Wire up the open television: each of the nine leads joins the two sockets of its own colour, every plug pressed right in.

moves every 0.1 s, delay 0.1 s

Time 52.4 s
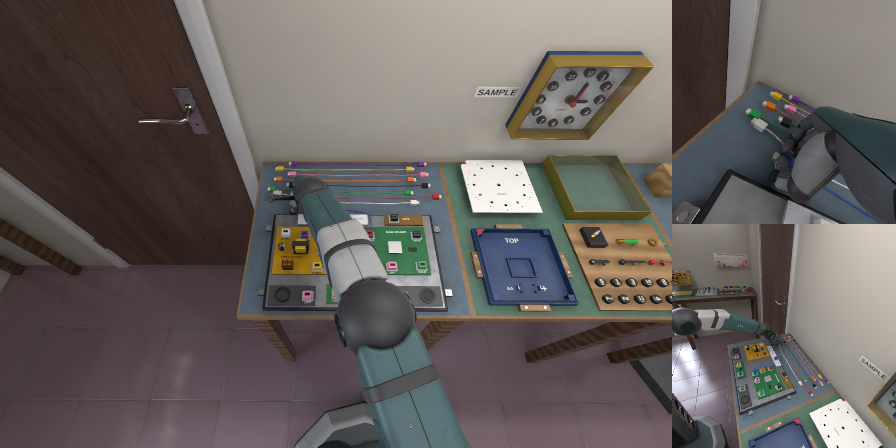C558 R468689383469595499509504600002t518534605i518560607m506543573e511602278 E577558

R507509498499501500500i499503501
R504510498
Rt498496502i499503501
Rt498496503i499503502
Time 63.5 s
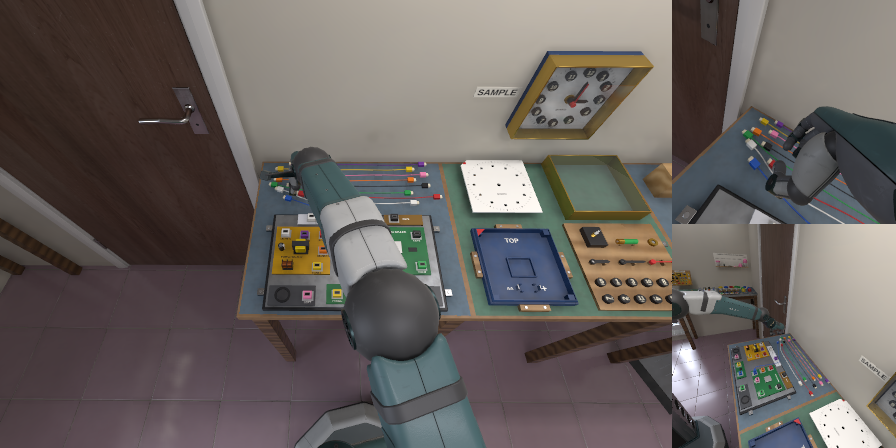C558 R471665382474597500502501600010t518529606i517565608m507544575e513585274 E577558

hold
hold
hold
B494500495
B482500487
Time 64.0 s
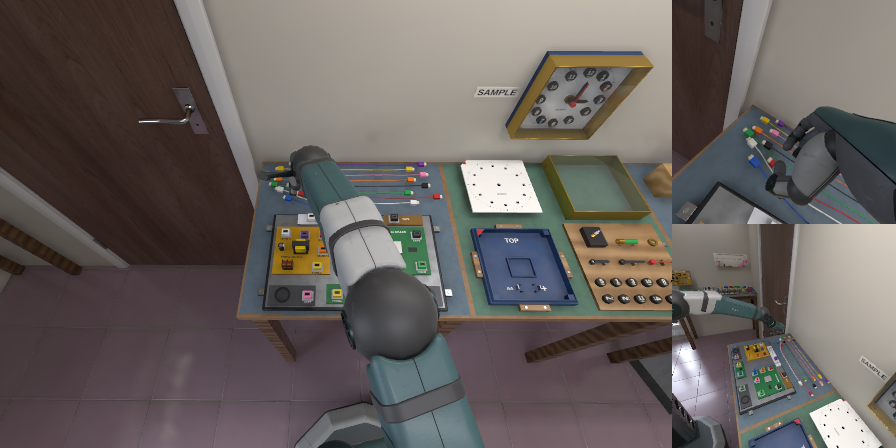C558 R471665382475597499501501600010t518529606i517565608m507544575e513586274 E577558

B469501477
R499500499 B457501469
R501500500 B448502462
B441502457
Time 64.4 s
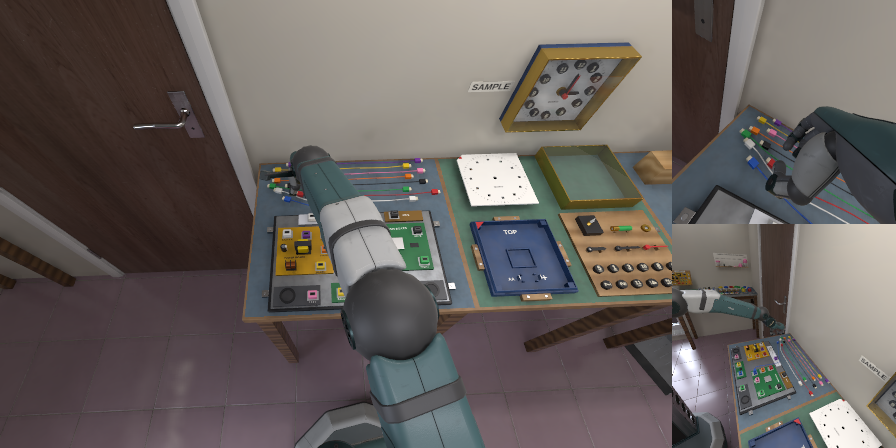C558 R471665382475597499501501600010t518529606i517565608m507544575e513586274 E577558

R500500500 B437503454
B435503453
B436503453
B439502457
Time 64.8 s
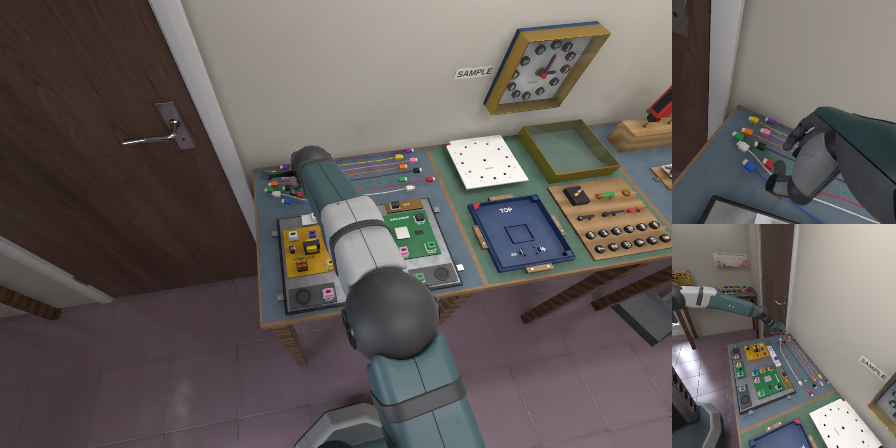C558 R471665382475597499501501600010t518529606i517565608m507544575e513586274 E577558

B446502461
B454502466
B465501474
R500500500 B477501485
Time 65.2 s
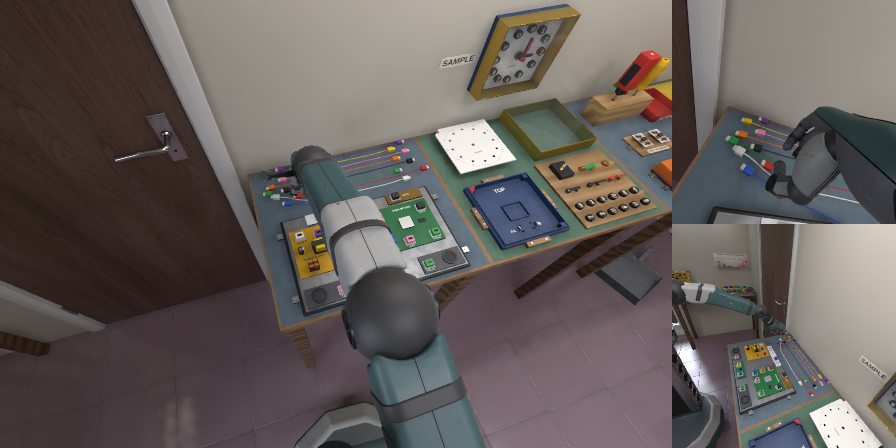C558 R471665382475597499501501600010t518529606i517565608m507544575e512586274 E577558

B490500494
hold
R501499500
hold
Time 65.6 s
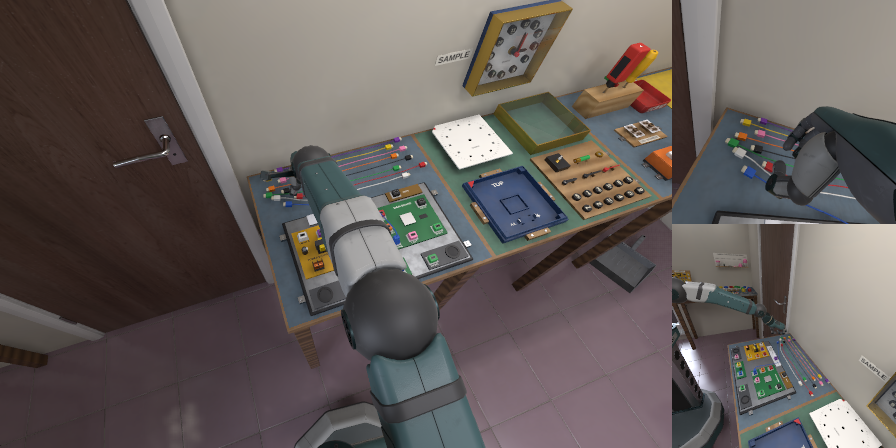C558 R471666382475597499501501600010t518529606i517565608m507544575e513586274 E577558

hold
hold
hold
R497510500
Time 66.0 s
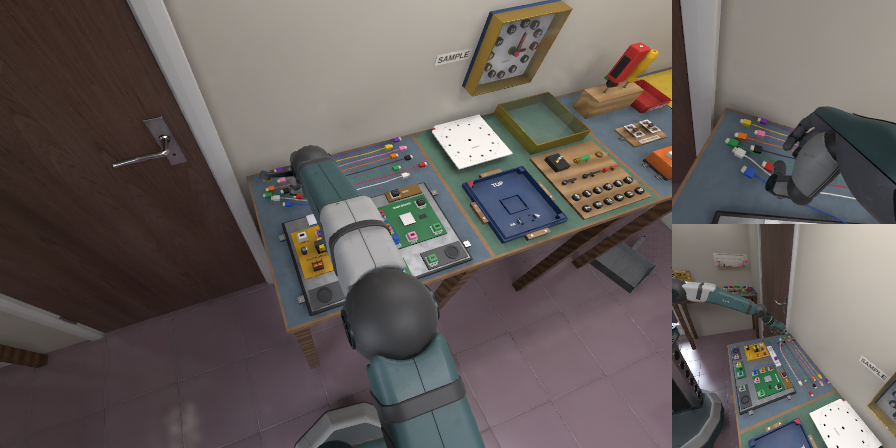C558 R471665382475597499501501600010t518529606i517565608m507544575e513586274 E577558

R493522500501499500500
R490536500501498500500
R489544500501498500500
R491542500
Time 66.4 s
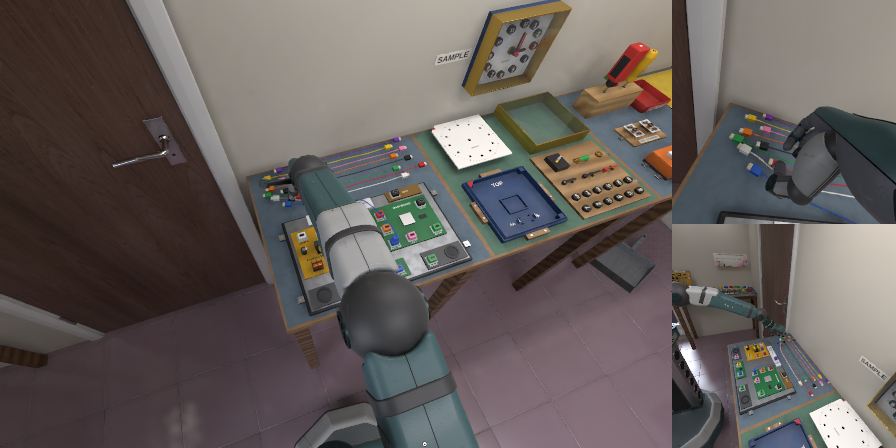C558 R468674382475597499500500600010t518529606i517565608m507544575e511591275 E577558

R495533500
R498523499
R500516499501500500500
R500510500
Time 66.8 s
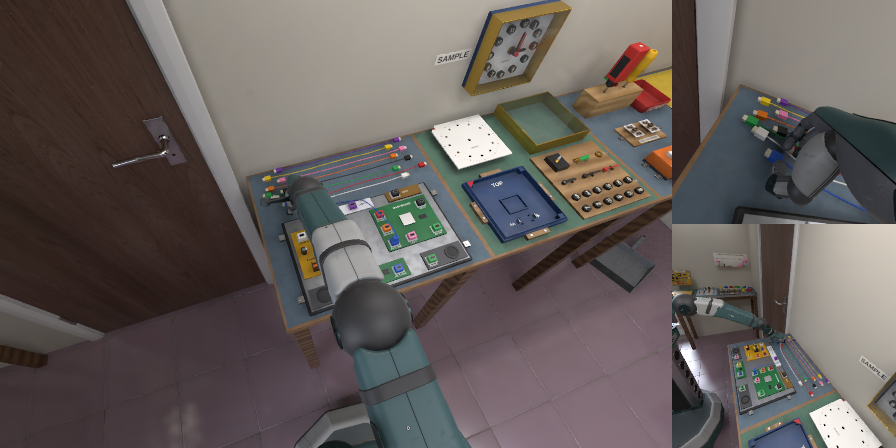C558 R466689382475597499499500600010t518529606i517565608m507544575e510603277 E577558

R500506500
hold
Ri500501501
hold
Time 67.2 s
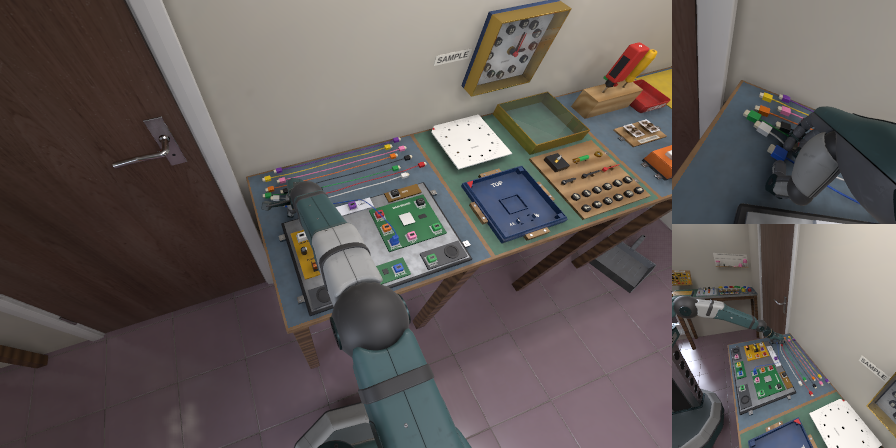C558 R465691382474597501499499600010t518529606i518564607m507544575e510604278 E577558

hold
R499503499t500505500i500496501
hold
hold
R499503499i501495500
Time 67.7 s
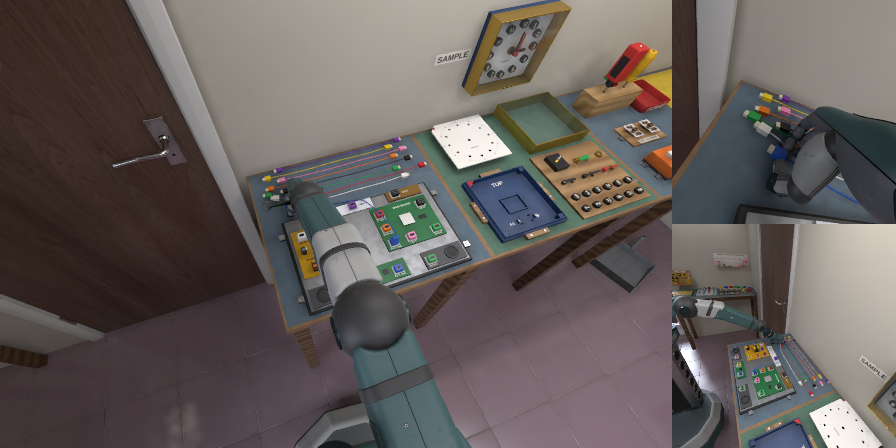C558 R465691382474597501499499600006t518532606i518563608m507544575e509604278 E577558

Ri501495500
Rt500498500i501495500
Rt501507496i502491495m499499498
Rt502518490i503483489m500500497
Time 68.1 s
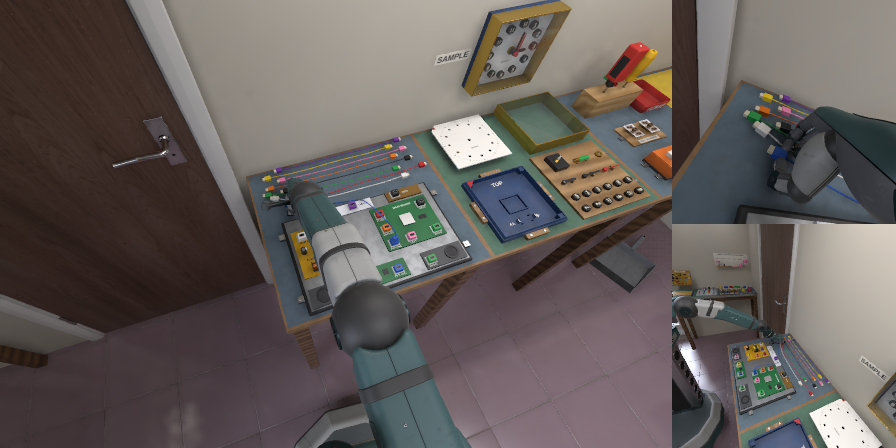C558 R465691382474597501499499600004t518533606i518559608m507544575e509605278 E577558

Rt503525485i505478483
Rm500500497
Rt503525484i505477483m500500497
Rm500500497
